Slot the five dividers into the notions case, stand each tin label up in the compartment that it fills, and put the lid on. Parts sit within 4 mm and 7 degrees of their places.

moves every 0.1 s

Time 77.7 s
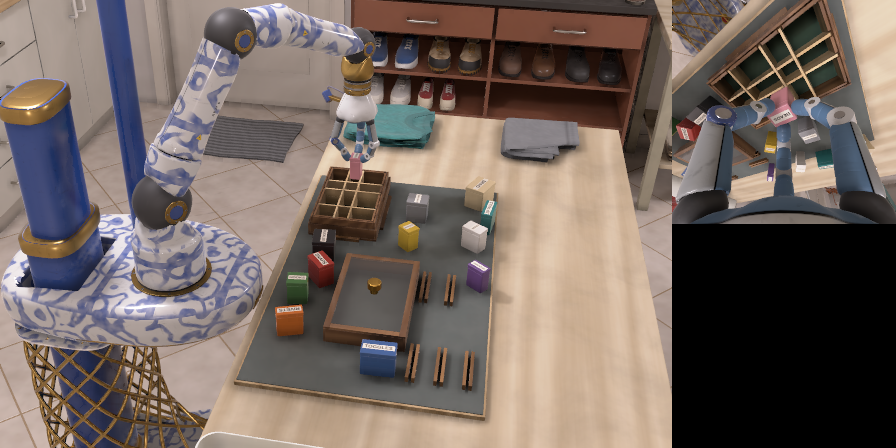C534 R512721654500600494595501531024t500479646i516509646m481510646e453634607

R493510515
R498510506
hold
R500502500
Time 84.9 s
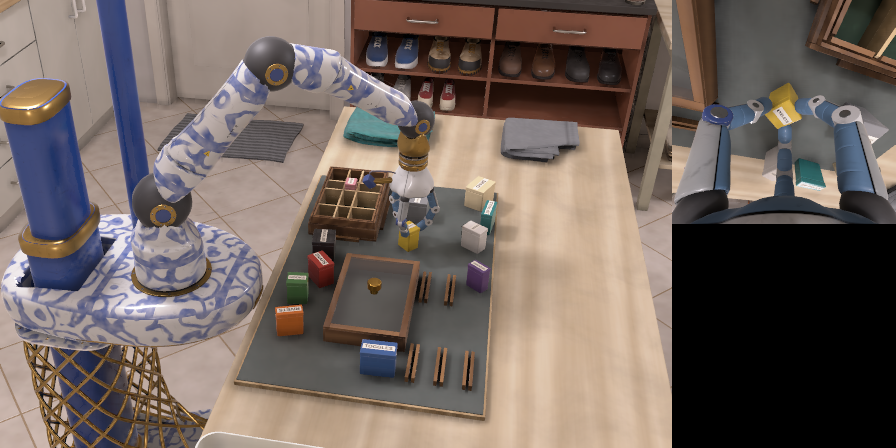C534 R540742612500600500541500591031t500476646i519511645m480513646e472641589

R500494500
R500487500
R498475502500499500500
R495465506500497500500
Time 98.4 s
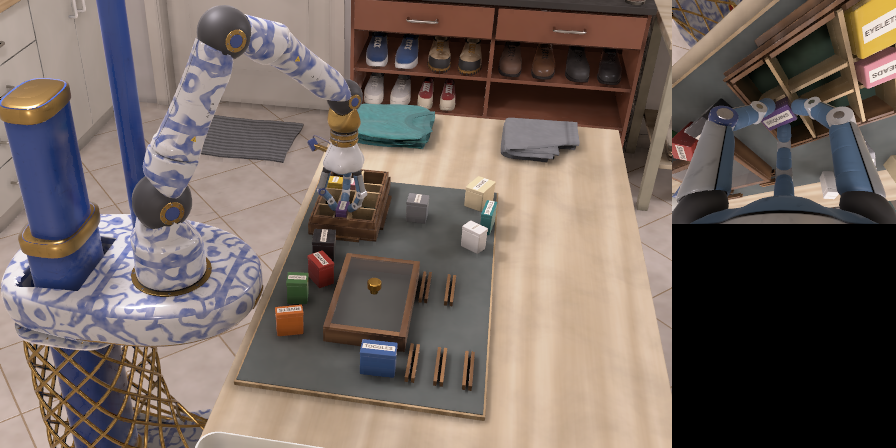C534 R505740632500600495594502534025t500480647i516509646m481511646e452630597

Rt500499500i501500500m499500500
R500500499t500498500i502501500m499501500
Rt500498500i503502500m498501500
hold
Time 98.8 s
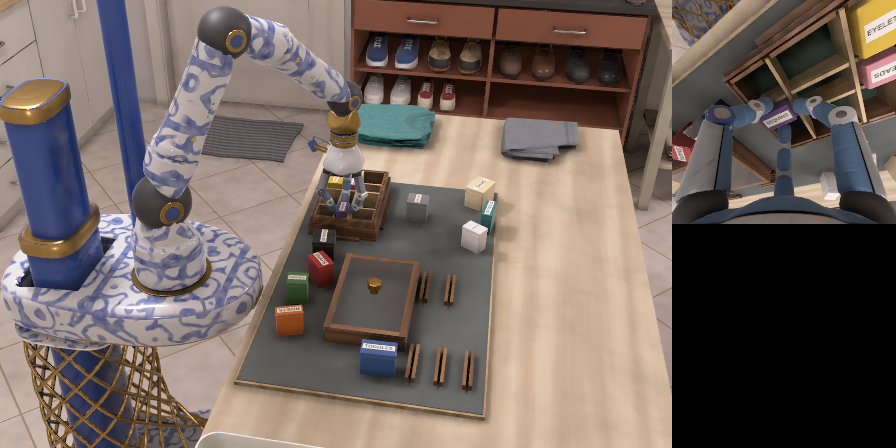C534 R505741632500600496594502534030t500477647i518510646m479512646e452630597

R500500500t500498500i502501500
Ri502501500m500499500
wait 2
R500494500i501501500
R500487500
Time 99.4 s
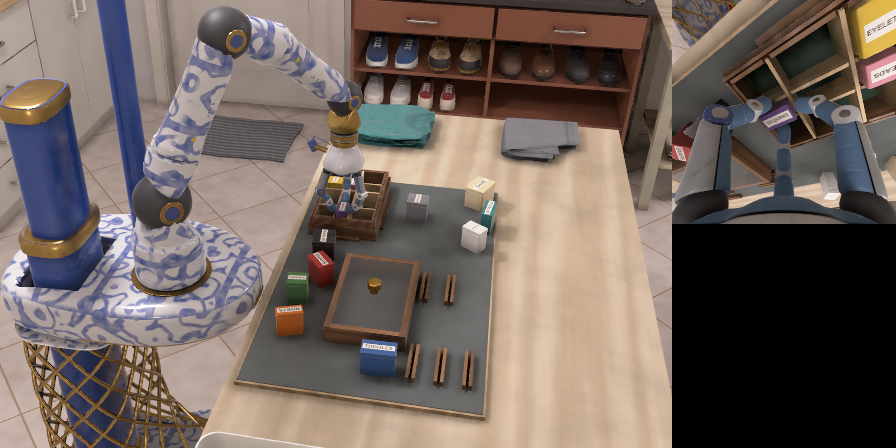C534 R505740632500600495594502534033t500475647i521512646m479512646e451630597

R502478500
R506473501500498500500t500498499i503502500m498502500
R516478503500495500500t500492499i508504500m493505500
R527487506501491501500t500489500i510506501m490506501
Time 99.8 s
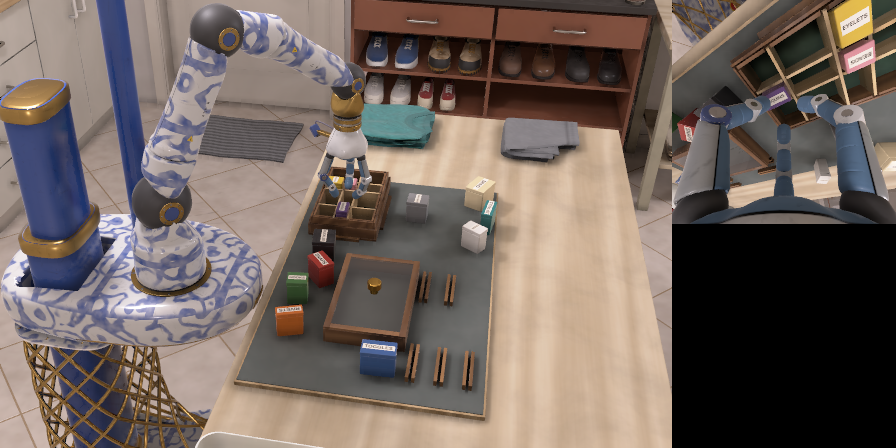C534 R508730632500600496593502537039t500472646i524514646m477513646e450629595

R540496508501487501500e525515511
R550499510502484500500
R556501512502482500500t500499500i501501500m498501500
R558501511502481499500
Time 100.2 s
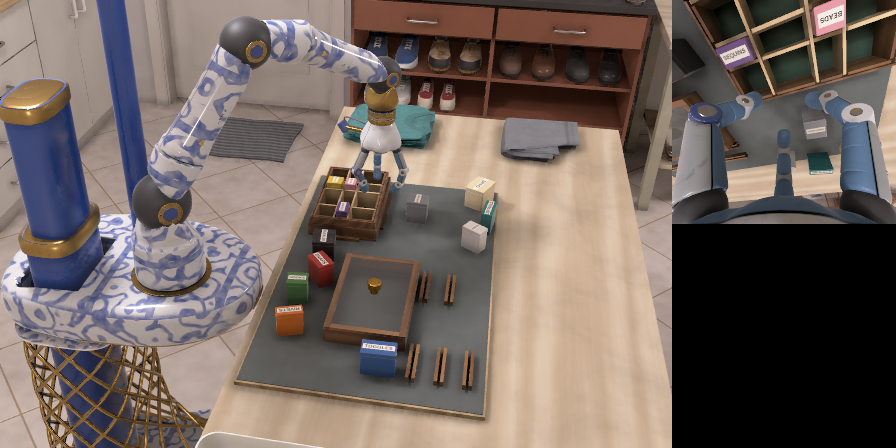C534 R528729637499600498583502556056t500464647i531518647m469518647e463637600

R551502510502483499500
R541502508502486499500
R528508506501491499500
R517513503501495499500
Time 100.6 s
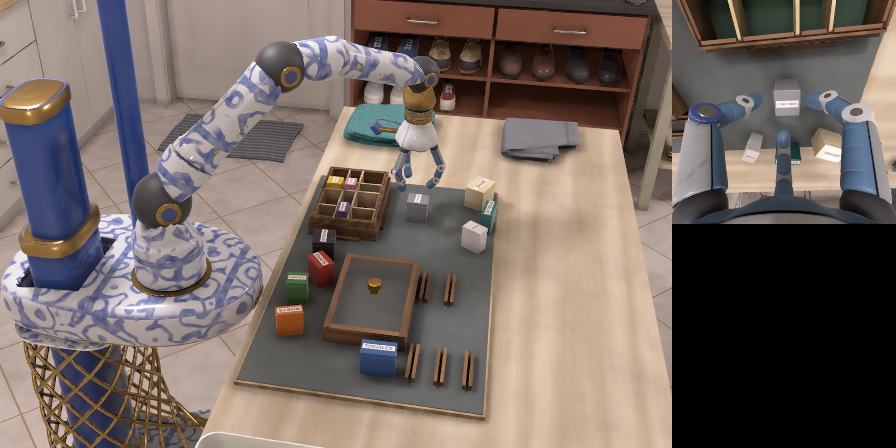C534 R545731640499600500570501572056t500464647i531518647m469518647e476649603

R507514502
R502511500500499499500
R500506500
hold
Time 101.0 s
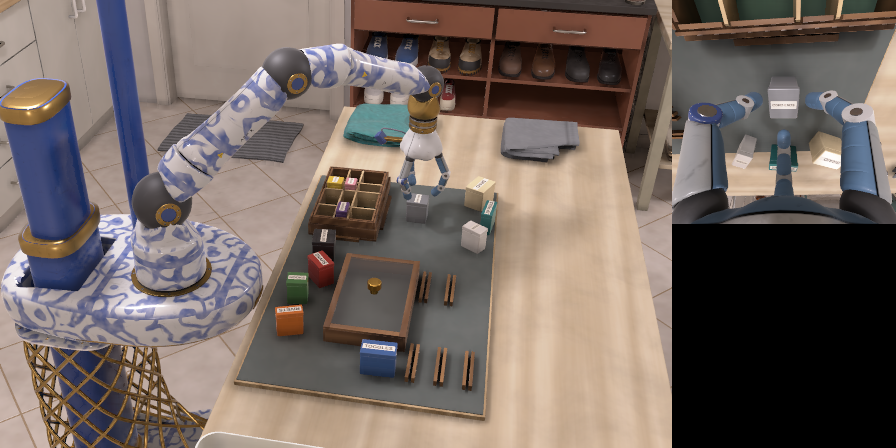C534 R547735641500600500568500573056t500464647i531518647m469518647e479652604

hold
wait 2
R500502500
R500505500
R500509499
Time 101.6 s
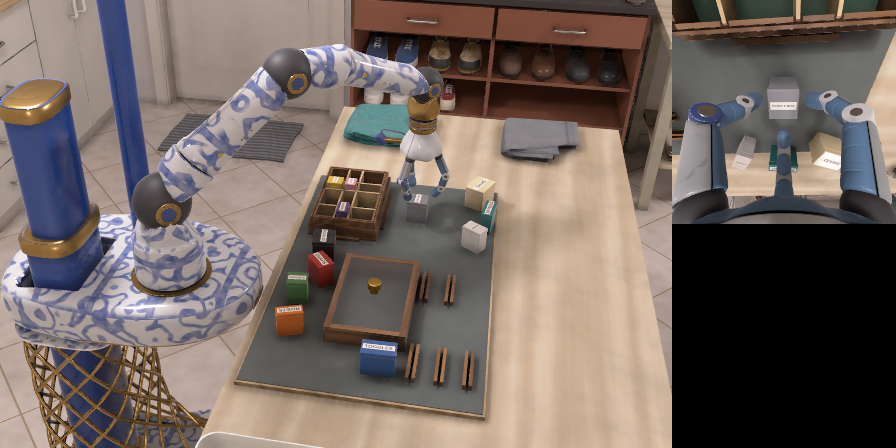C534 R547736641500600500568500573056t500464647i531518647m469518647e479652604

R500511499
R501510500
R500508500t500503500i497498500m503498500
R500505500t500505500i495497500m505497500
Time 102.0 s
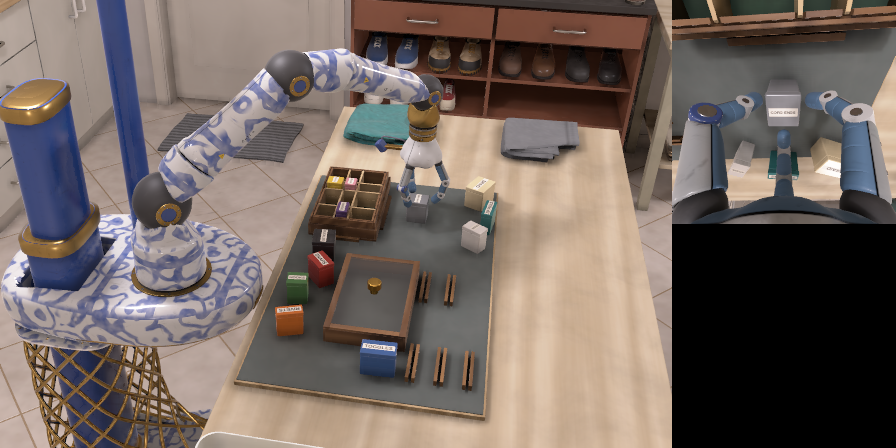C534 R548741641500600500568500573055t500465647i530518647m469518647e480653604

R500503500t500505500
R500501500t500505500i495497500m505497500
Rt500500499i499499500m505497500
Rt500502499i497498499m503499499
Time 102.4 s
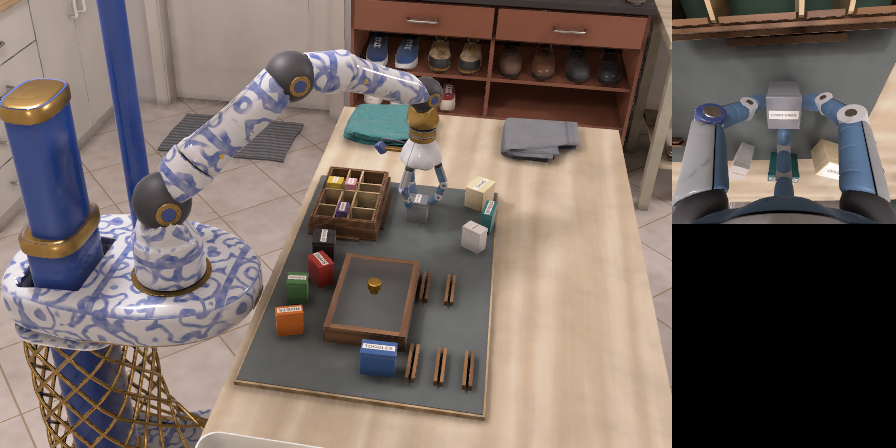C534 R548741641500600500568500573046t500468646i527516647m474515647e480654604

Rt500506498i492495497m507496497
Rt500510497i488492495m511494495
Rt500511497i487491494m512493495
R500500500
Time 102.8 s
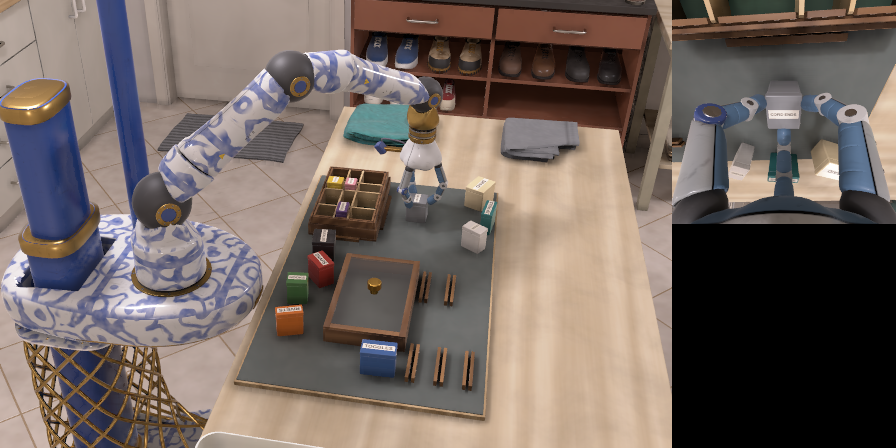C534 R547741641500600500568500573043t500470646i525515646m476514646e480654604

Rm510494496
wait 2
R500494500
R499487500
R497475499
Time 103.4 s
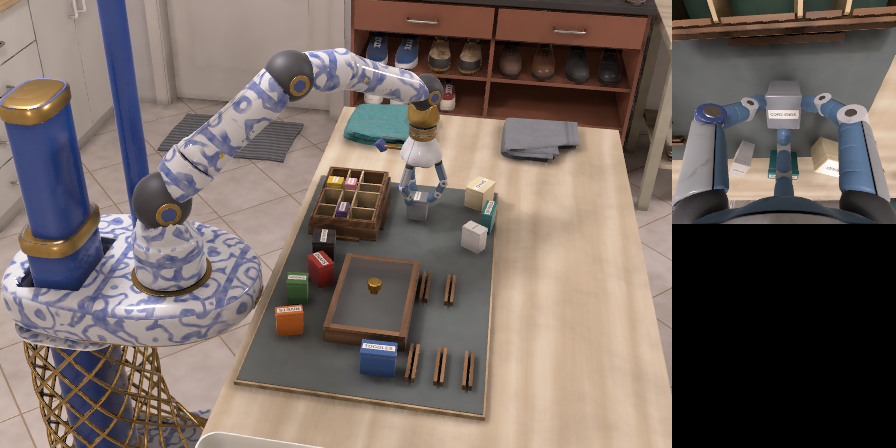C534 R547739641500600500568500573042t500470646i525515646m476514646e479653604

R493465497
R484462493500499500500
R473465488
R461475484500498501500i489491496
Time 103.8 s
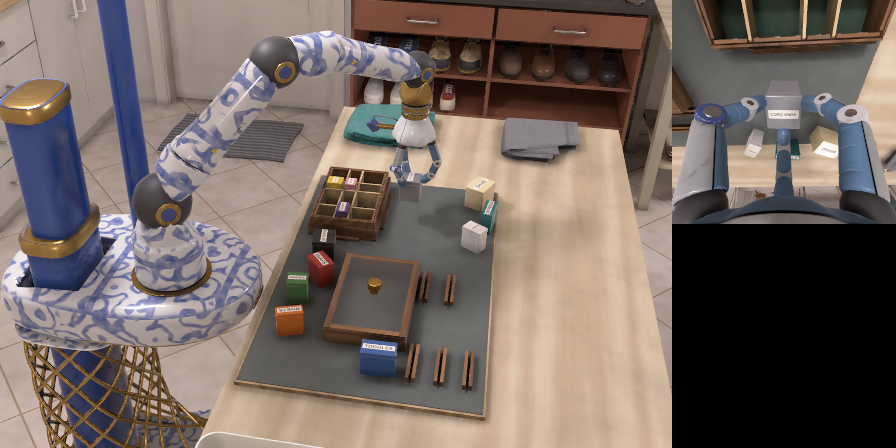C534 R541725638500600500567500574042t500470646i525515646m476514646e471644600

R453486481
R452494480499498502500
R456498482
R466502486
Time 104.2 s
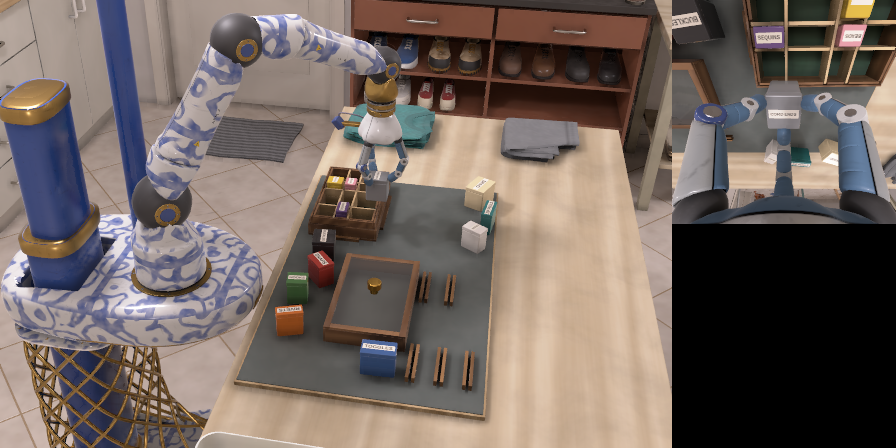C534 R522721630499600499565501576042t500470646i526515647m476514646e456631593

R478505491500499501500i488490495m509494497
R488508495
R495509498
hold
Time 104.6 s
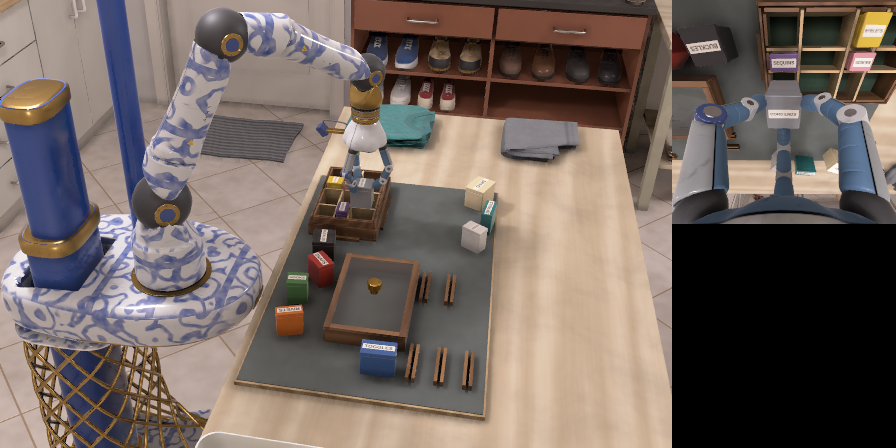C534 R516724627499600500565501576042t500469646i526515647m476514646e452629591

hold
hold
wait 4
R500503500
R500506500499500501500
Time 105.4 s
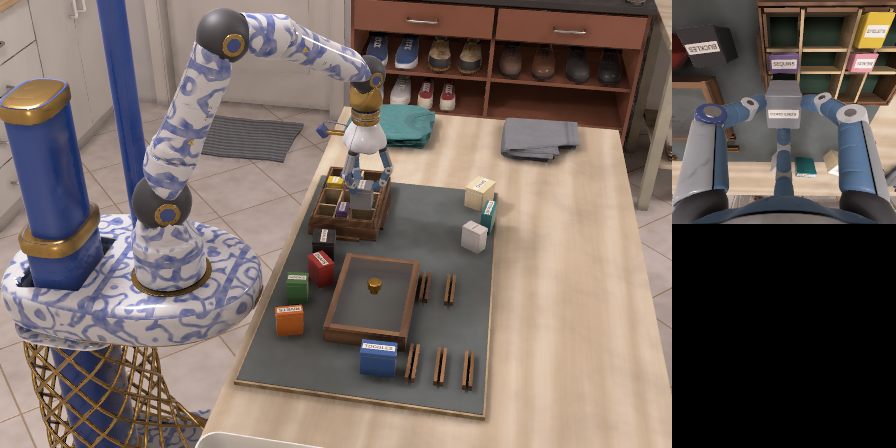C534 R516725627499600499565501576042t500469646i526515647m476514646e452629591

R500510500
R501512500t500511497i489489495m508494497
R500516500
R500520500
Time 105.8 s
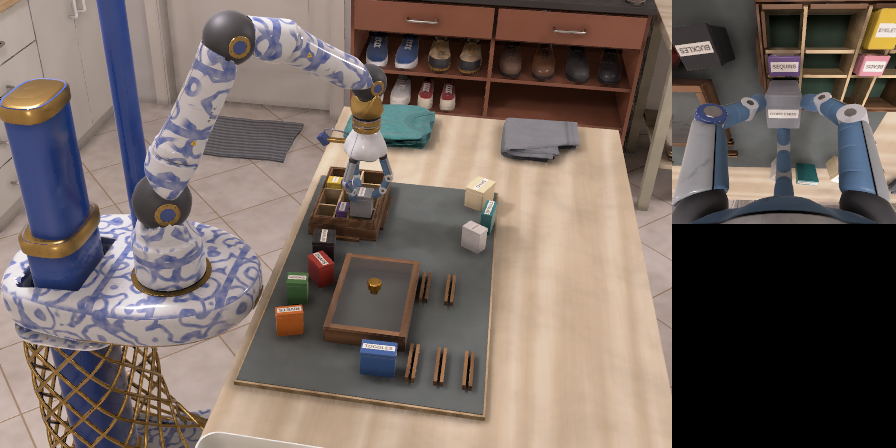C534 R516730627498600498565503576043t500469647i526514647m476513646e455631592

R500520500
R499518500
R499514500
R500511500t500508497i491492496m506496498
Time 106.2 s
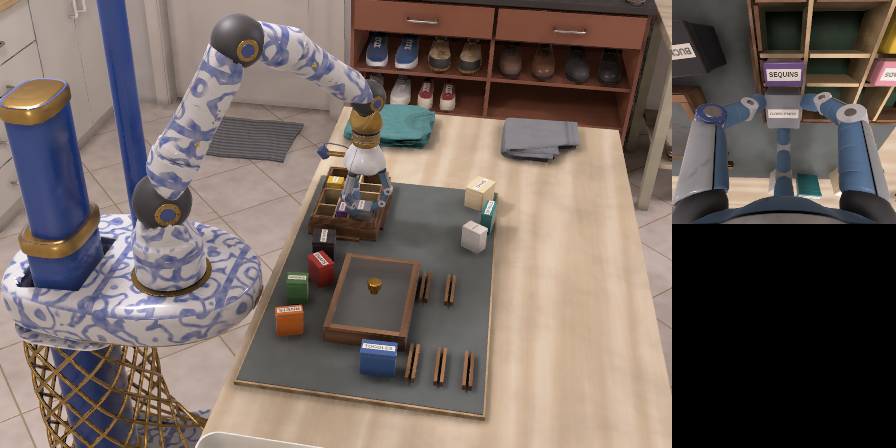C534 R516738628498600498565503576043t500469647i526514647m476513646e458633594

R500507499t500503499i497497499m502499499
R500503499t500499500i501500500m499500500
Rt500499500i501501500m499501500
R500500500t500498500i501501500m498501500
Rt500498500i502501500m498501500
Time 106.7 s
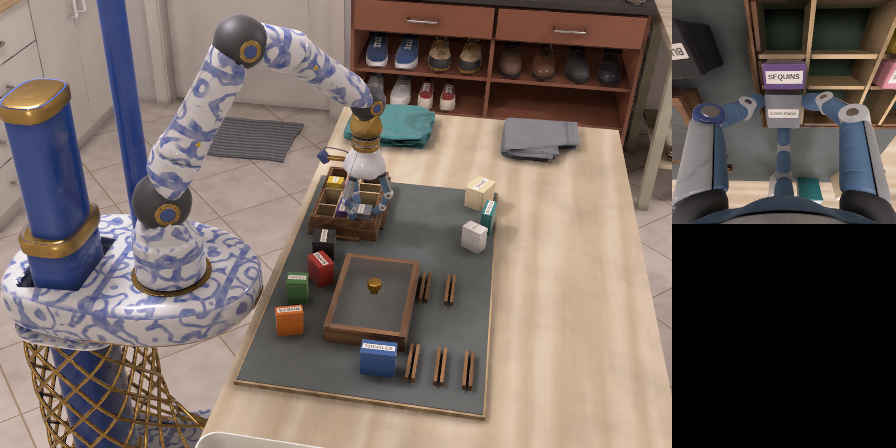C534 R516740627498600499565503576049t500466647i528516647m474515646e459633594

Rt500498500m498501500
Rt500499500m498501500
Rt500501500m498502500
Rt500501500m498502500
Ri500501500
R500499500
R500494500
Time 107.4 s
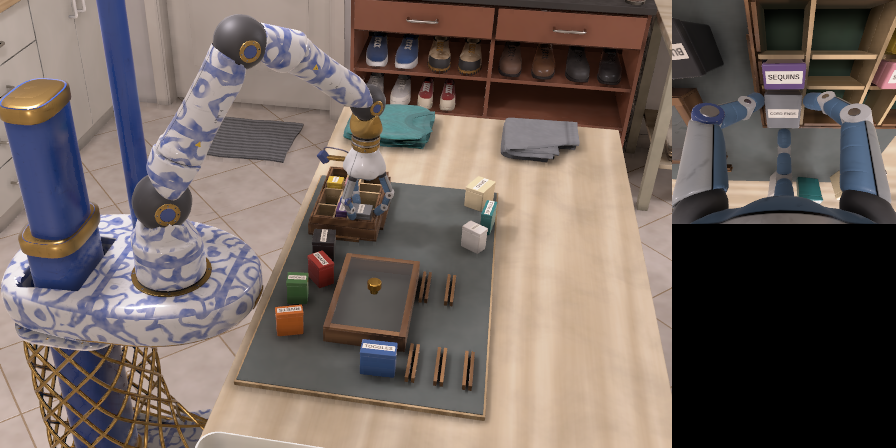C534 R516740627498600499565503576051t500466647i529517647m471517646e459633594

R500487500
R500478497
R500473493500502500500t500501500
R500478483500505500500
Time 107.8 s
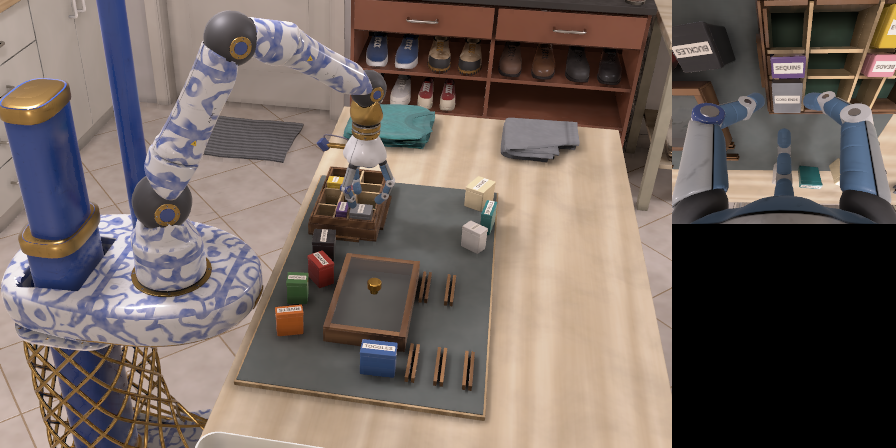C534 R516731625498600499566502575051t500467647i529517647m471517646e455631592

R500488472500507500500
R501495457500511500500
R501498446500514500500
R500500441500516500500
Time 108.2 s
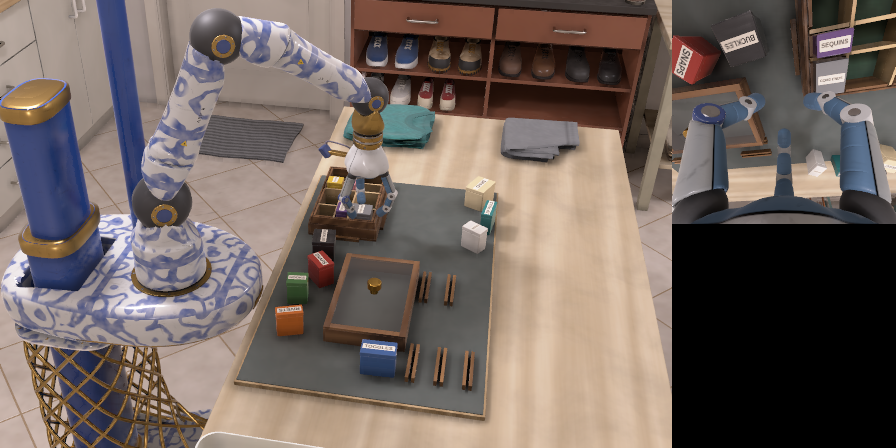C534 R516729606498600500578502563051t500467647i529517647m471517646e450628586

R500500438499517500500
R501500437499517500500
R501500437499516499500
R500500437499516499500
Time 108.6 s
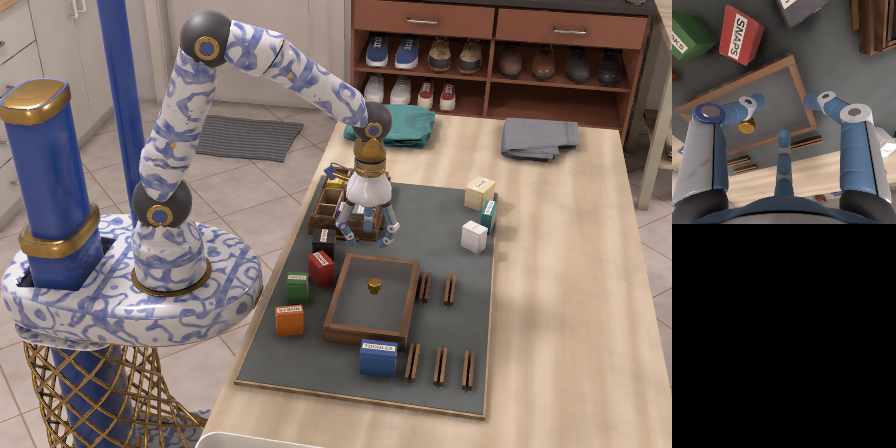C534 R517729580499600500591501542051t500467647i529517647m471517646e447626579

R500499436499517500500
R501500437499517500500
R501500436499517500500
R501500437500516500500
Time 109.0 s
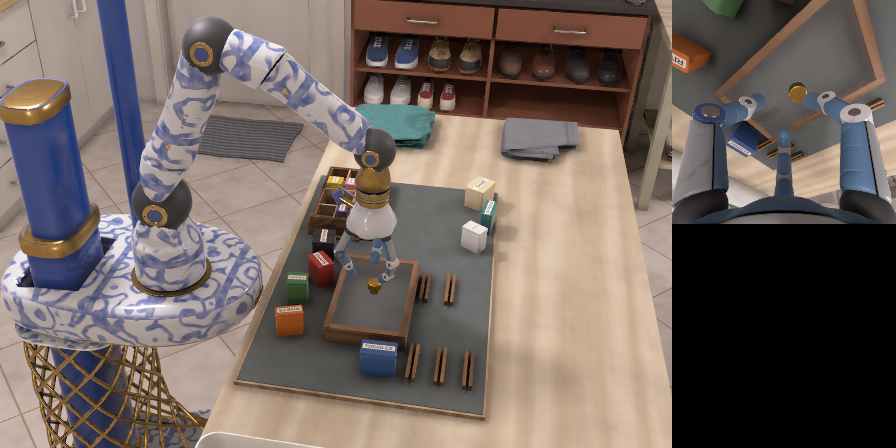C534 R517729553499600500598501518051t500467647i529517647m471517646e449627573

R501500437500517500500
R500500437499517500500e516508486
R500500440499516500500
R500501448499514499500
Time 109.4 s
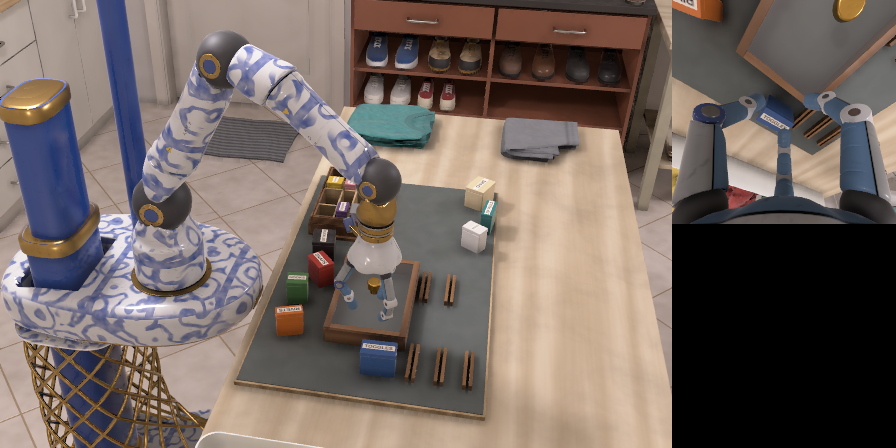C534 R518729528499600501600501494051t500467647i529517647m471517646e456630567

R500503458499511499500
R500508472499507500500
R501514484499504500500
R501515493
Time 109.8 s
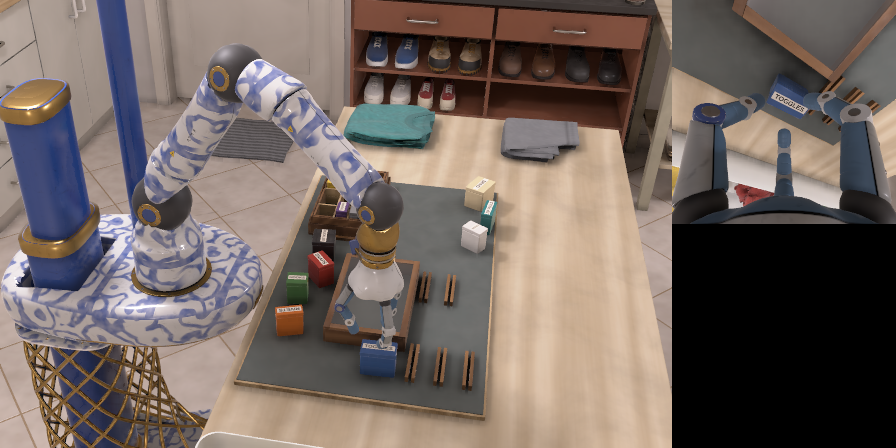C534 R518732517499600501599501485051t500467647i529517647m471517646e461634561

R500511498
R499506500
hold
hold
hold
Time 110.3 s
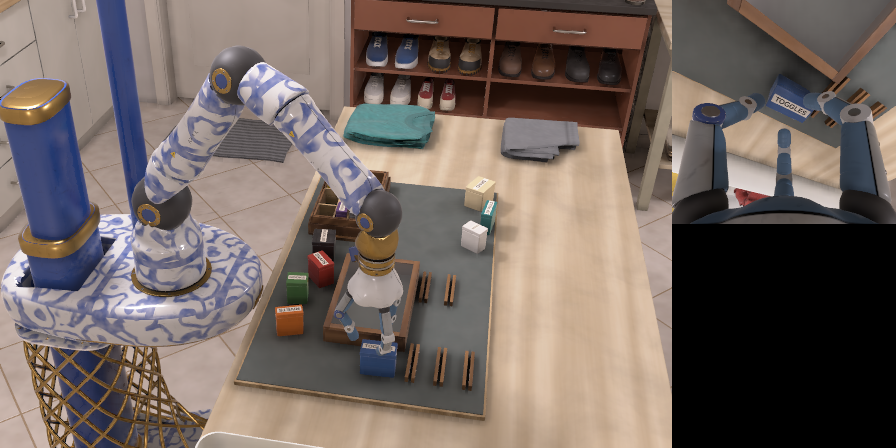C534 R518735517499600500599501485051t500467647i529517647m471517646e462635561

hold
R501502501
R501505501
R500509501
R500511501
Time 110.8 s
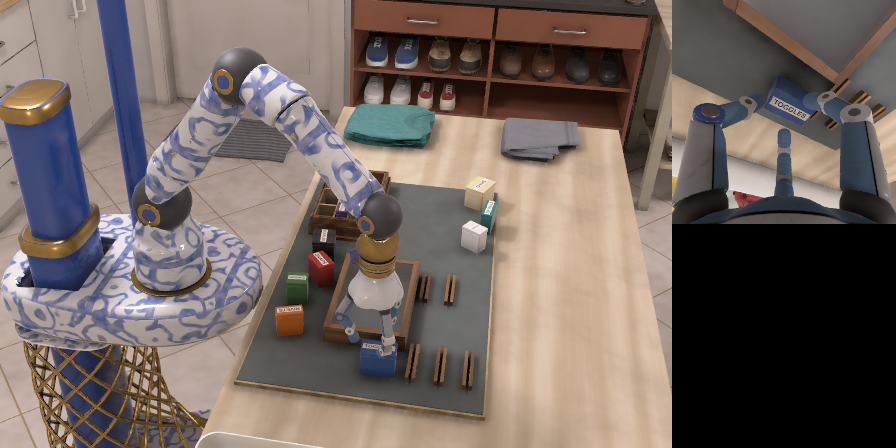C534 R518738517499600500599501485051t500467647i529517647m471517646e463635560

R500510500
R500509500t500503500i497498500m502499500
R500506500t500505500i495497500m504498500
R500503500t500505500
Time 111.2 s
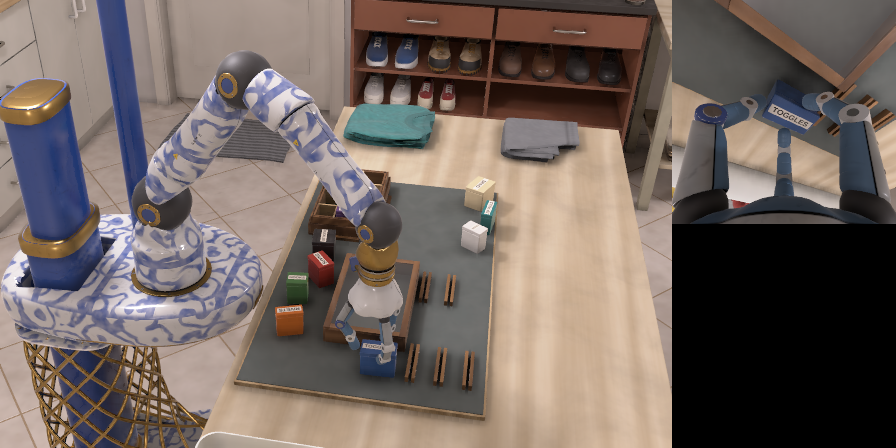C534 R518741517499600500599501485046t500470647i527516647m473516646e464636560

Rt500505500i495497500m504498500
Rt500503500i495497500m503498501
Rt500501499i498499499m500499500
Rt500504498i494497497m505497498
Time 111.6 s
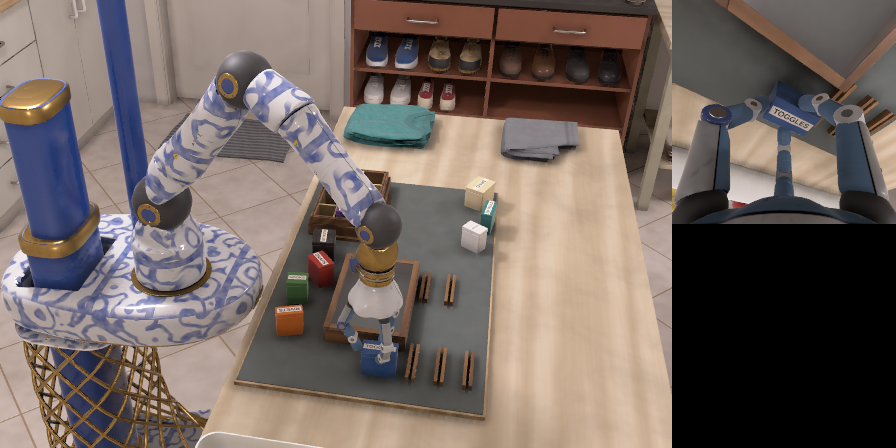C534 R518742517499600500599501485040t500473647i524514647m474515647e464636560

Rt500508497i490494495m510494495
Rt500510497i487493495m513493495
hold
hold
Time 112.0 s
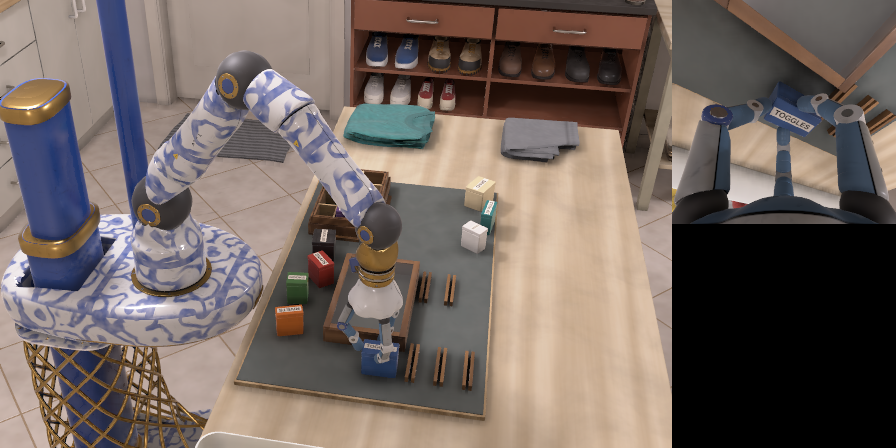C534 R518742517499600500599501485036t500476646i523513646m476513646e464636560

Rm513495495
hold
R500499500
R500493500
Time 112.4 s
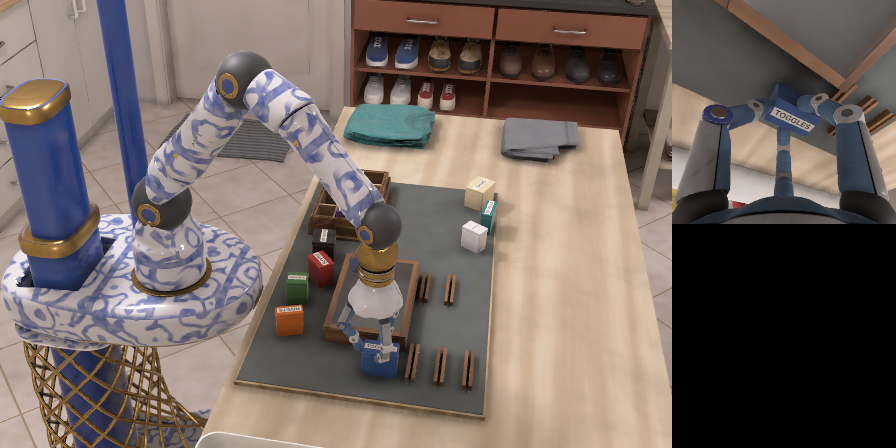C534 R518742517499600500599501485036t500476646i523513646m476513646e464636560

R500485501
R499471505500498500500t500506498i487495495m513496496
R498461511500496500500
R497459523500492500500
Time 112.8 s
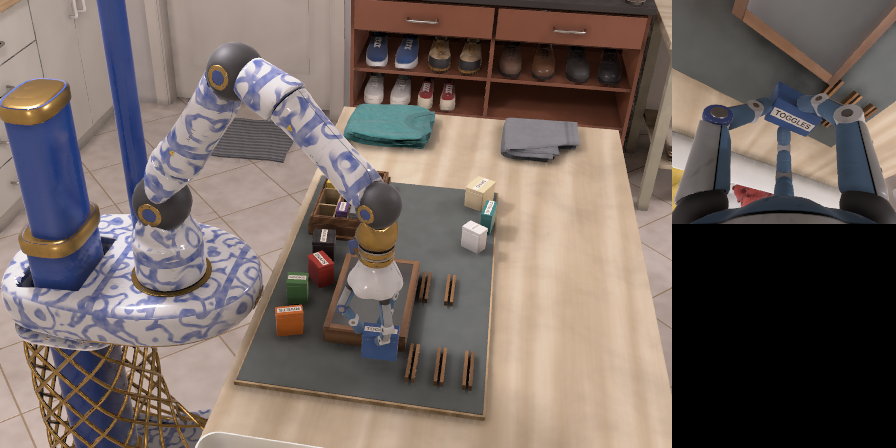C534 R518731519500600500599500488036t500476646i523513646m476514646e459633562

R495466537500487500500
R493478551500482500500
R491489559501479500500
R490496564501477500500i486496495m513496495
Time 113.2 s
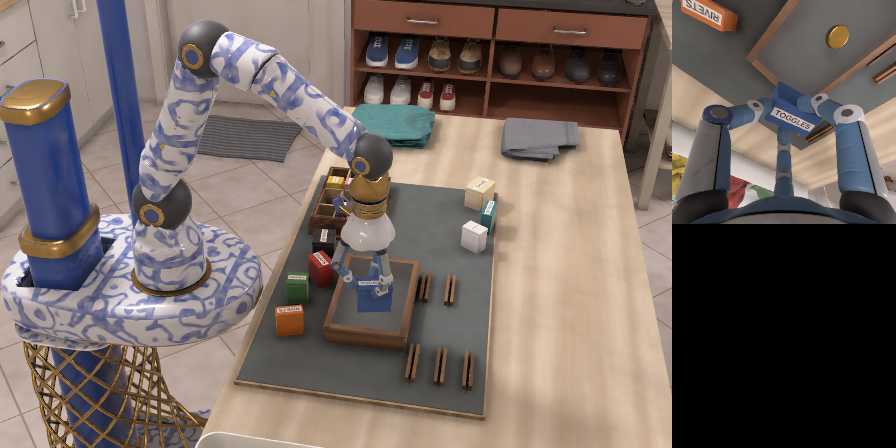C534 R515721539500600500599500512036t500476646i523513646m476514646e447626570

R490499566501476500500
R489500566500476501500
R490500566501477501500
R490500567501477500500
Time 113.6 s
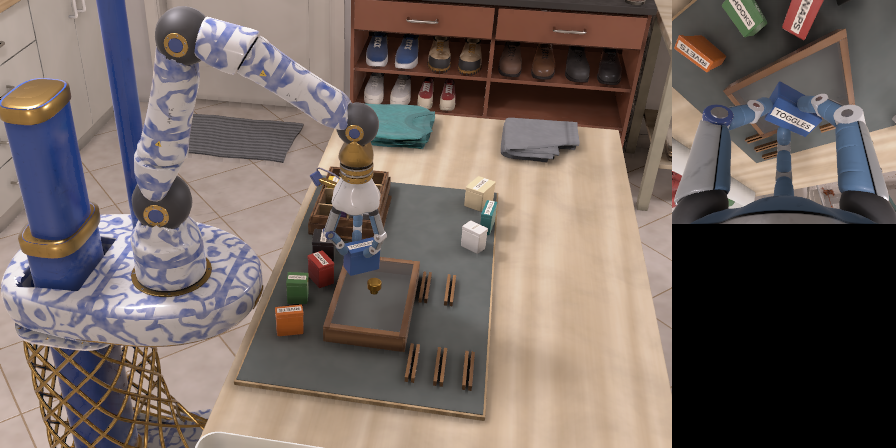C534 R510720566500600499589500545036t500477646i523513646m476514646e437623576

R490500567501476500500
R490500567501476500500
R490500566501476500500t500505498m514496495
R490500566501476500500
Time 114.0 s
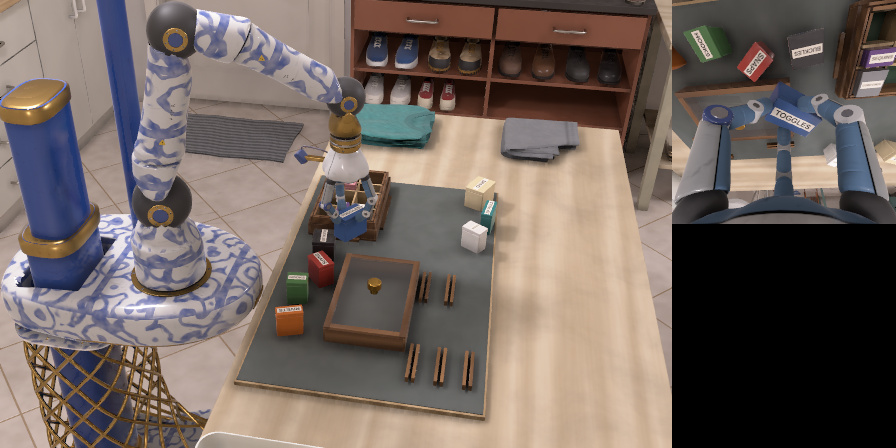C534 R505721594501600499569500573036t500477646i523513646m476514646e434622580

R490499565501477500500
R490500567501477500500
R490500566501477500500
R491500562501478500500
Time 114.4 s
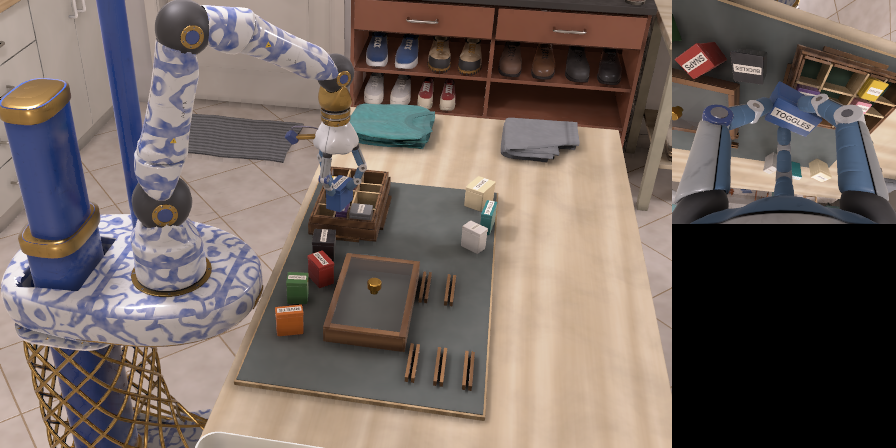C534 R501720622501600499540500591036t500477646i523513646m476514646e437623585

R492500555501480500500
R493504544501485500500
R495508530501490500500
R498510516501494500500t500504498m515496494
